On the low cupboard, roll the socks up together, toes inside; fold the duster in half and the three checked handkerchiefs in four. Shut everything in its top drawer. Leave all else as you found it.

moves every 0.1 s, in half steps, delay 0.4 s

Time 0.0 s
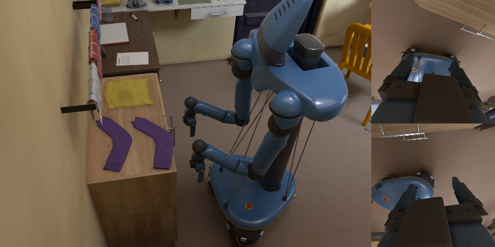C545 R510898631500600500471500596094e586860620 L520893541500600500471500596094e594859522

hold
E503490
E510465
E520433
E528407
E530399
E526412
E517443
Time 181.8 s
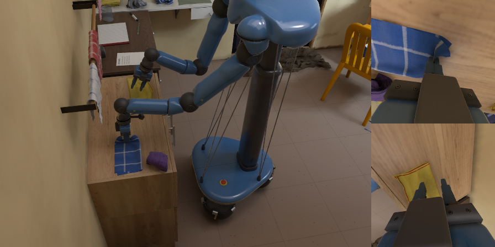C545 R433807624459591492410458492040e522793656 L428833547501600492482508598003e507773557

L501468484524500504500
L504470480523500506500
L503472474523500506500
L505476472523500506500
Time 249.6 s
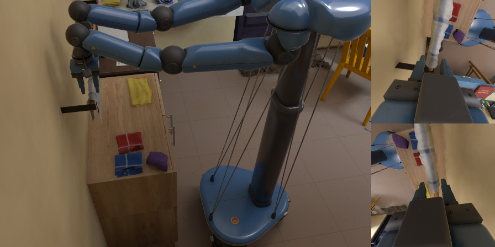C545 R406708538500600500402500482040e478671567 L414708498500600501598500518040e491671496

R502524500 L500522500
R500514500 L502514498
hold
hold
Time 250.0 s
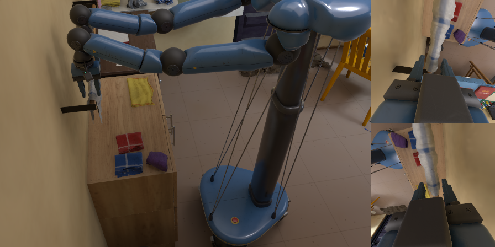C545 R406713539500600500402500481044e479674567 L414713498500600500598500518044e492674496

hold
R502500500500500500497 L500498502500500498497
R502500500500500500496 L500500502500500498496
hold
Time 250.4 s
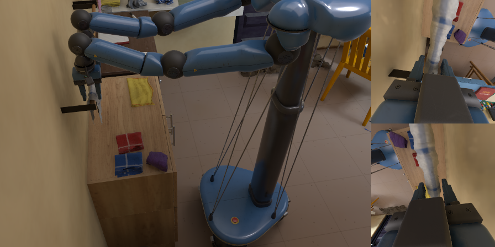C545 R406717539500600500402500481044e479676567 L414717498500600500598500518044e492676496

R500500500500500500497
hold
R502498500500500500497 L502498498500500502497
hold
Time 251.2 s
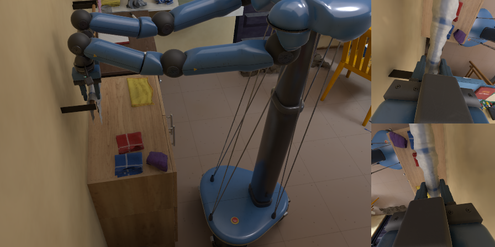C545 R406717539500600500402500481034e479677567 L414717498500600500598500518037e492675496

R502500498500500500497 L500500500500500500497
hold
R502498500500500500497 L502498500500500500497
hold
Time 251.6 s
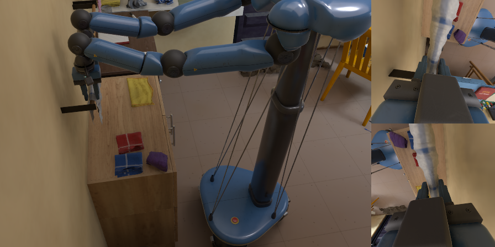C545 R406717539500600500402500481028e479676567 L414717498500600500598500518031e492675496

R500498500500500500497 L502498500500500500497
R500500500
L500500500500500500497
hold
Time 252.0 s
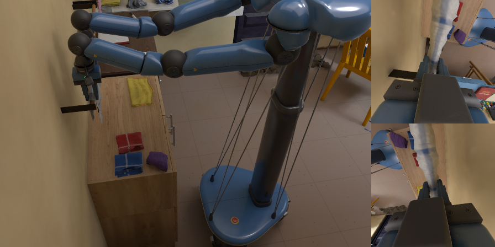C545 R406717539500600500402500481022e479676567 L414717498500600500598500518025e492675496

hold
hold
hold
hold
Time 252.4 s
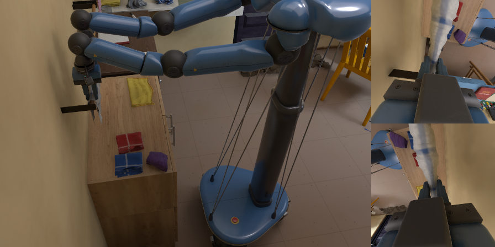C545 R406717539500600500402500481020e479676567 L414717498500600500598500518021e492675496

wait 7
R502498500 L500498500
R502496500 L500496500
R502492500 L502494500
R502490500 L502490500500500500497
R502490500500500500497 L502490500500500500496
R502490500500500500496 L502490500500500500508
R502492500500500500508
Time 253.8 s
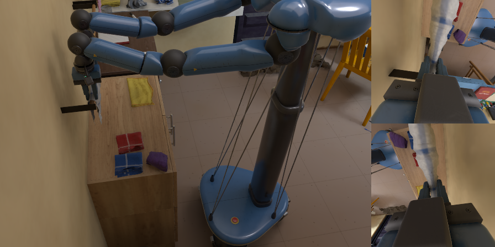C545 R406717539500600500402500481020e479676567 L414716498500600500598500518020e492675496

R502494500 L502494500500500500508
R502494500500500500508 L502496500500500500508
R502496500500500500508 L502496500500500500508
R502496500 L500496500500500500508
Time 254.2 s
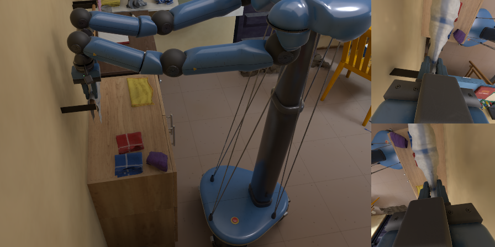C545 R406715539500600500402500482020e479675567 L414715498501600500598499518019e492674496

R502496500 L500496500500500500497
R500496500500500500508
R500496500 L502496500
R502494500500500500497 L502496500500500500508
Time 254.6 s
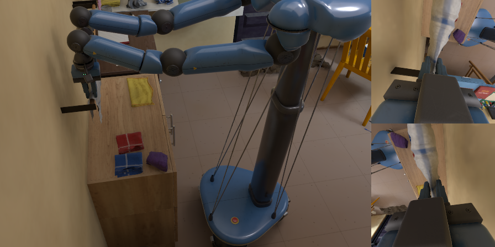C545 R406714539500600500402500482018e479675567 L414714498500600500598500518015e492673496

L502496500500500500497
R500496500500500500497 L502496500
R500496500 L500494500
R500494500500500500497 L500494500500500500497
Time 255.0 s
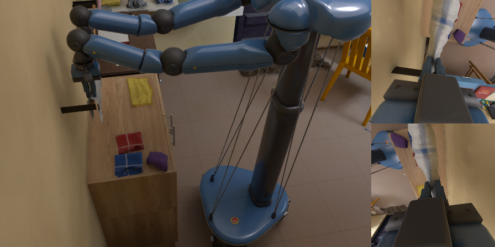C545 R406713539500600500402500482015e479674567 L414713498500600500598500518012e492673496

R502492500 L502492500500500500497
R504492501 L502490500
L502492502500500500497
R502498500
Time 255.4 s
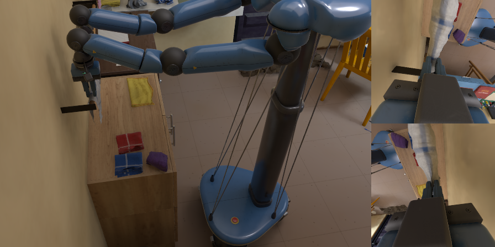C545 R406712539500600500402500482007e478674567 L414712498500600500598500518009e492672496

R500500500500500500496 L500500500
L500500500500500500497
R500500500
R500500500500500500508 L500500500500500500497
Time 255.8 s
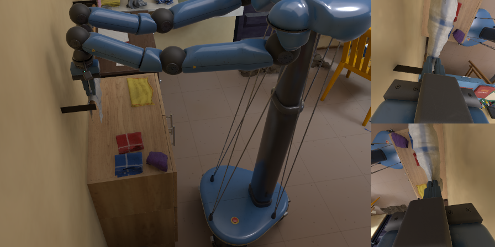C545 R406711539500600500402500482002e478673567 L414711498500600500598500518010e491672496

hold
hold
hold
L500498502500500500540
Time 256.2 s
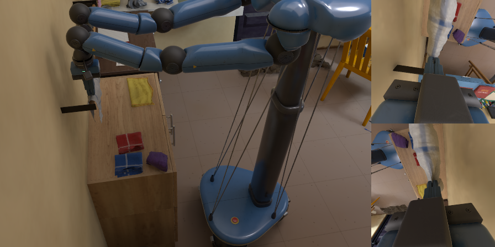C545 R406711539500600500402500482002e478673567 L414711498500600500598500518000e491671496

L500496502500500502540
L500496502500500502532
hold
hold
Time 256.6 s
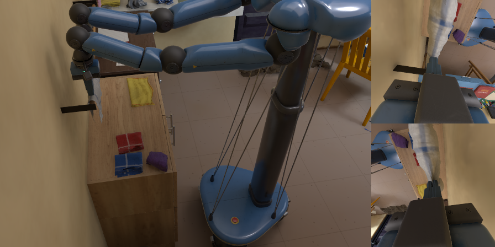C545 R406711539500600500402500482002e478673567 L414711498500600500598500518000e491671496

L502502500
L502512500
L500522500
L500528500
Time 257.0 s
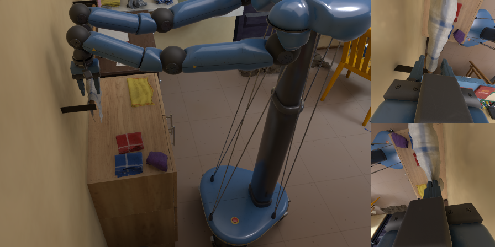C545 R406711539500600500402500482002e478673567 L414711498500600500598500518044e491672496

L500528500
L500516500
hold
hold
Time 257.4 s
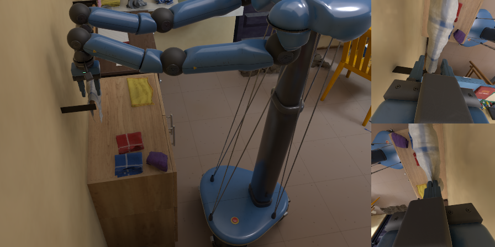C545 R406711539500600500402500482002e478673567 L414712498500600500598500518044e492673496

L502500500500500500497
L502500500500500500496
hold
hold
L500500500
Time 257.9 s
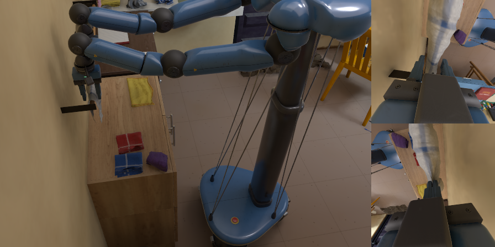C545 R406711539500600500402500482002e478673567 L414717498500600500598500518044e492675496

L500500500500500500497
hold
L500498500500500500497
hold
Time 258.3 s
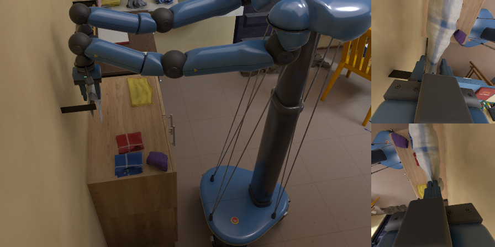C545 R406711539500600500402500482002e478673567 L414717498500600500598500518040e492676496

L500498500500500500497
hold
L502500500500500500497
hold
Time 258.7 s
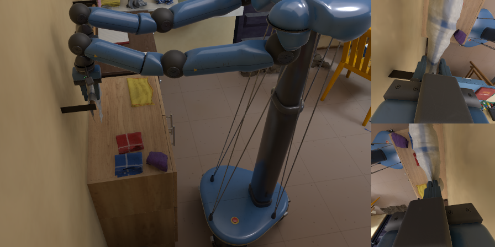C545 R406711539500600500402500482002e478673567 L414717498500600500598500518034e492675496

L500500500500500500497
hold
L500498500500500500497
hold
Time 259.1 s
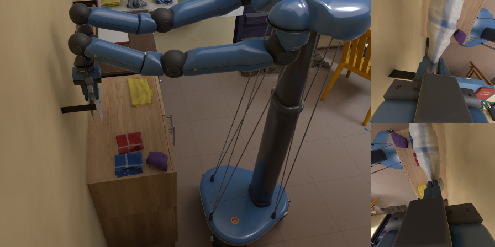C545 R406711539500600500402500482002e478673567 L414717498500600500598500518028e492675496

L502500500500500500497
hold
hold
hold
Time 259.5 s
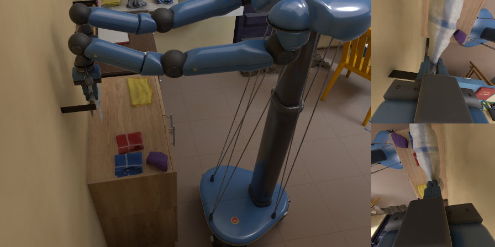C545 R406711539500600500402500482002e478673567 L414717498500600500598500518022e492675496

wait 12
L500500498
hold
hold
L500496498
L500494498
L500492500
L500490500
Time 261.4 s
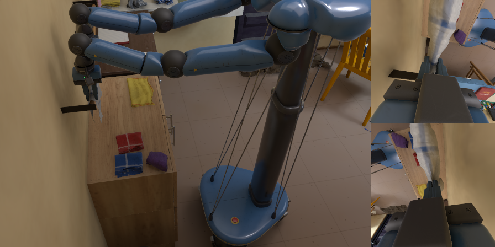C545 R406711539500600500402500482002e478673567 L414717498500600500598500518020e492675496

L502490500
L502492500
L500494500
L500494500500500500497
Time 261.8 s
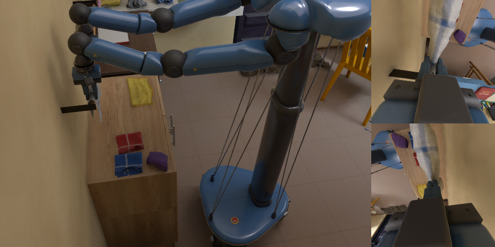C545 R406711539500600500402500482002e478673567 L414716498500600500598500518020e492675496

hold
L500496500
hold
L502498502500500500497
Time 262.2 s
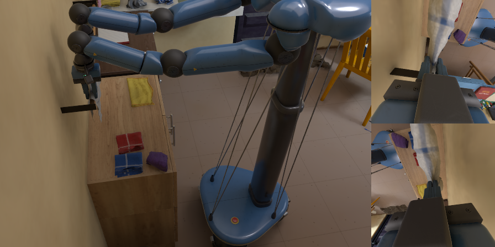C545 R406711539500600500402500482002e478673567 L414715498500600500598500518020e492675496

L502498502
L500500500500500500497
L500498500
L502500500500500500497
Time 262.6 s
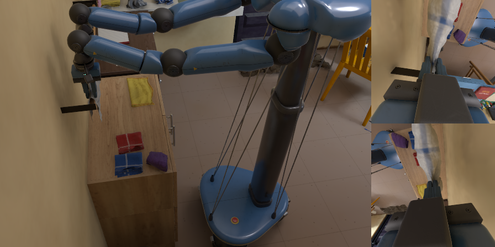C545 R406711539500600500402500482002e478673567 L414714498500600500598500518015e492674496

hold
L500502500500500498497
hold
hold
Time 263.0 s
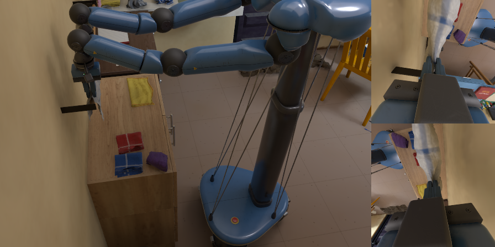C545 R406711539500600500402500482002e478673567 L414713498499600500598501518010e492674496

L498504500500500500497
hold
R498500500
hold
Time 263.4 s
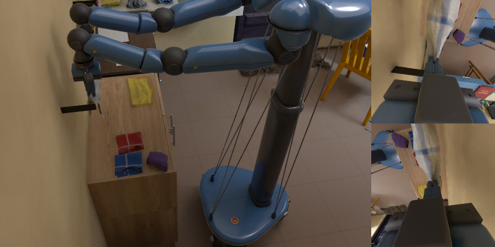C545 R407711539500600500402500482002e478673567 L414713498500600500598500518003e492673496

L498502498
L498502498500500502508
L498500500
hold
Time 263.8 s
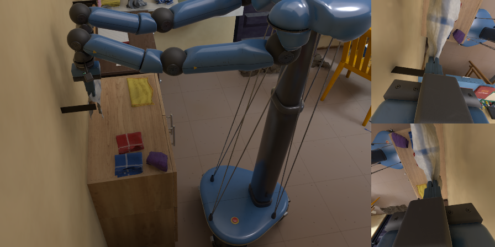C545 R407711539500600500402500482002e478673567 L414713498500600500598500518002e492673496

L498496500
L500494500
L500492500
L502490500
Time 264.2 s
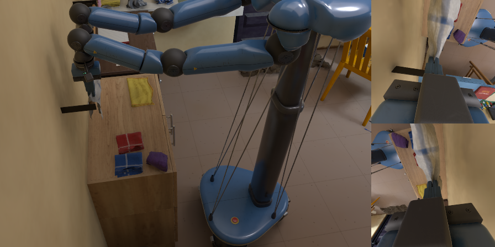C545 R406711539500600500402500482002e478673567 L414713498500600500598500518002e492674496

hold
hold
L500500500
hold
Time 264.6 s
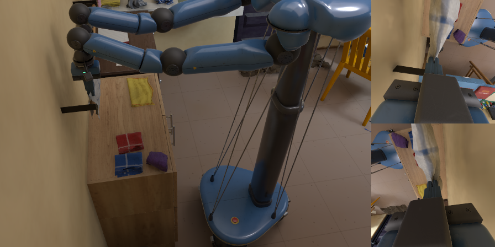C545 R406711539500600500402500482002e478673567 L414712498500600500598500518002e492673496

hold
R496490497495500513492 L496490499500500512492
R494480497491500527500 L494480501499500526500
R496478499488500532500 L496476501500500533500
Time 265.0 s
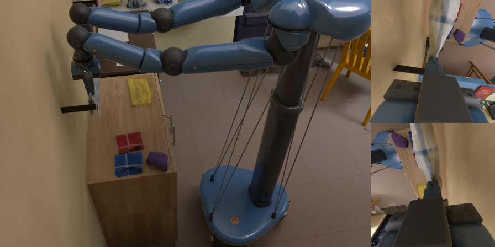C545 R406711539500600500402500482002e478673567 L414711498500600500598500518002e492673496

R498474500488500532500 L498472502500500533500
R502466500491500529500 L500466500499500530500
R504458499491500525500 L504458501499500528500
R506456499492502523500 L506456501500500524500
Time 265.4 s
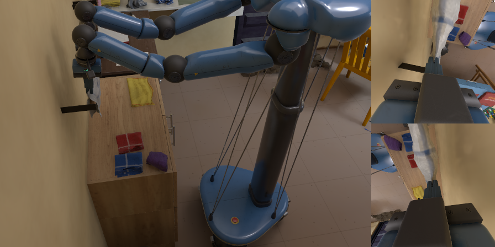C545 R405708539487599496403486482002e480681568 L413708498487599500597513518002e493680496

R508456501494502523500 L508456503498498522500
R512452502493500525500 L509452504498498524500
R516448503493500527500 L516448503497498528500
R524448504493502527500 L524446504497498528500
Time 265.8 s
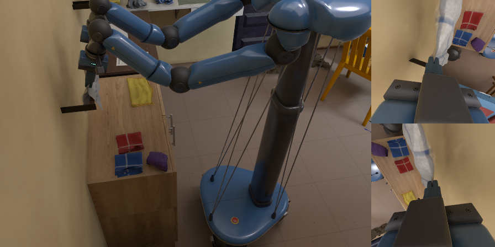C545 R405702539468594489407467484002e484693569 L413701498467594499593533518002e497693496

R531450506493502525500 L531452506497498528500
R535466507495502526500 L535466507497498526500
R539480507495502526500 L541480510498498524500
R548492515494502523500 L550492517498500522500
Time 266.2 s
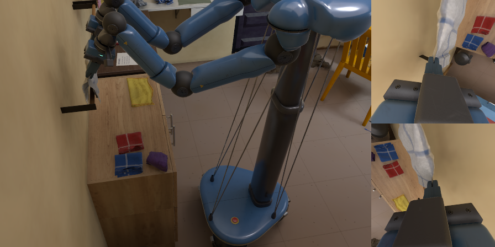C545 R408690539448584484417446487002e487699569 L416689499447585497583553518002e500698498

R556498525494502523500 L556500525498500522500
R559502533494502523500 L557502533498498520500
R556504537494502523500 L554504536501498518500
R544512539497502518500 L546512539502498511500
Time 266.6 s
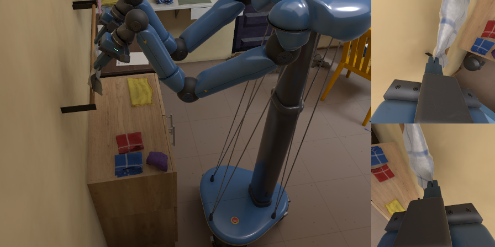C545 R417683541433571481429430491002e493708569 L424683501431572495571568518002e505707500

R533522541500500512500 L535524541
R522538545503500505500 L524538545502500498500
R517552552504502499500 L519552550503502496500
R516562556507502497500 L517564554501500494500
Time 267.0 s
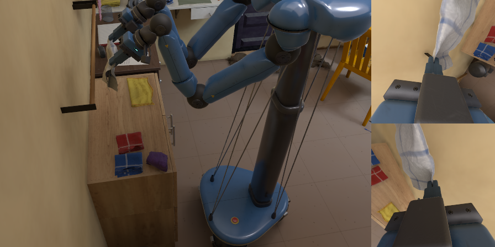C545 R429684548421558479442419496002e504722573 L436684508421562494560578519002e515719505

R516570558507502497500 L516570558501500494500
R515570554507500497500 L517570554501500494500
R515570550505500497500 L515568550501500494500
R514566543505502495500 L515566541501502494500
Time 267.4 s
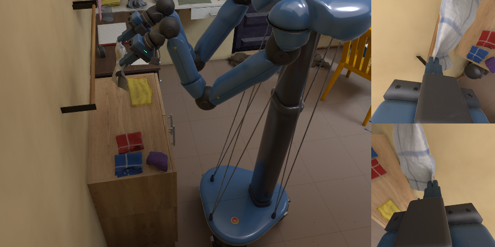C545 R434691557419555480445417495002e513731581 L442691517422562495560577520002e523725510

R512564537506502491500 L514564535499502492500
R510564532506500489500 L513564531500500490500
R511564530504500489500 L511564530500500488500
R511566528504500491500 L511566528498502487500
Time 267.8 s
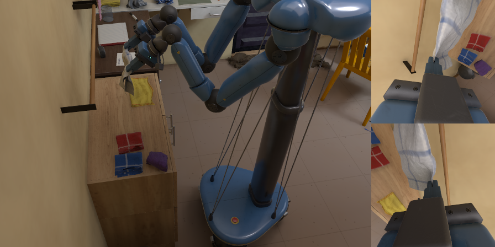C545 R438709570421559484442419491002e526740590 L445709530425566495564574520002e533732513

R511564527504500489500 L511562527498502487500
R512552521504500480500 L511552520497500485500
R510542514505500474500 L508540512493500482500
R508538510505500470500 L507536507491500482500
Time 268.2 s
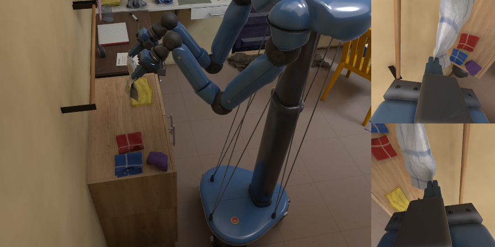C545 R440721577425564486437424489002e535744595 L448722536430571495569569520002e540736514

R506534509505500472500 L505532505493500482500
R505520505503500482500 L504518503496500489500
hold
R502498500 L504500501
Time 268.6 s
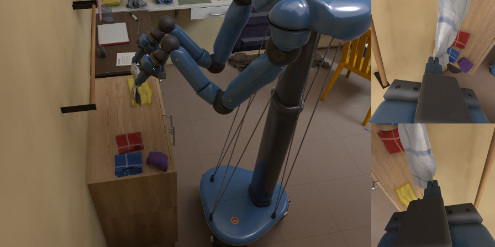C545 R442734582436576489425435486002e538745596 L450734541440579492578561517002e541736515

hold
hold
hold
R498502498
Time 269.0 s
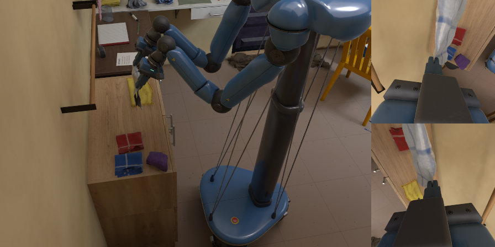C545 R443738583445583490418444485002e534743596 L450738542445583490582556515002e540735516

hold
hold
hold
hold
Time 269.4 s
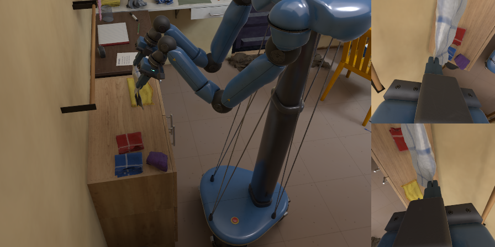C545 R443738583445583490419444485002e534743596 L451738542445583490581556515002e540735516

R502504500 L500502500
R500512500e500514500 L500512500e498512500
R500524500e498526500 L500524500e498526502
R500532500e498536500 L500534500e498536502
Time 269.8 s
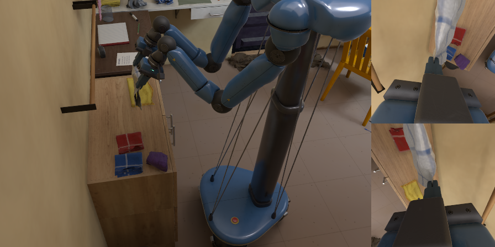C545 R443738583445583490418444485002e534743596 L451738542445583490581556515002e540735516

R498540500e502540500 L500540500e500540500
R500550500e506542501 L500550500e504544499
R500550500e506542501 L500548500e502542498
R500542500e502540500 L502542500e500540500
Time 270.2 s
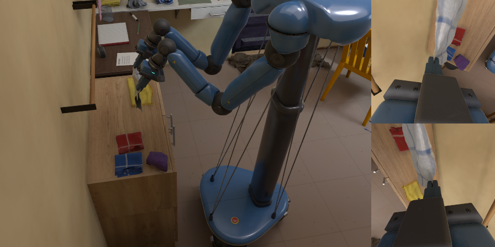C545 R443742583445583490418444485002e534746596 L451742542445583490581556515002e540738516

R502538500e500540500 L502538500e500540500
R502538500e500540500 L500540500e500540500
R500536500e498540500 L500538500e498538502
R500538500e498540500 L500538500e498540500
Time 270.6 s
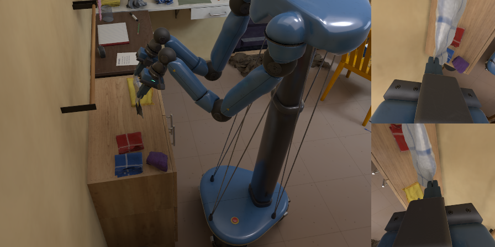C545 R443753583445583490418444485002e535756596 L451753542445583490581556515002e541747516

R500540500e500542500 L500540500e498540500
R500542500e500542500 L500540500e500540500
R500538498e498540500 L500538500e498540500
R500536498e498540500 L500538500e498540502
